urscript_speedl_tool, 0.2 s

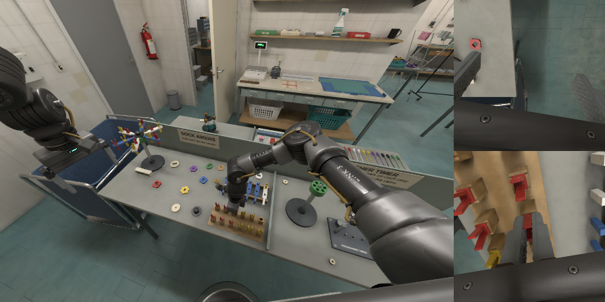R 37 706 336, 0 100 0, 30 0 95, 8. L -391 356 279, 0 100 0, -51 0 -86, 110. Base. Camera 1625, 0 69 73, 100 0 0

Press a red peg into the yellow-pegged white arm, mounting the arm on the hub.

speedl(in_tool([-0.001, 0.001, -0.020, 0.00, 0.00, 0.00]), a=5) # right
rq_move(255) # right
speedl(in_tool([0.000, 0.000, 0.000, 0.00, 0.00, 0.00]), a=5) # left
rq_move(0) # left
set_base([0.000, 0.000, 0.00])
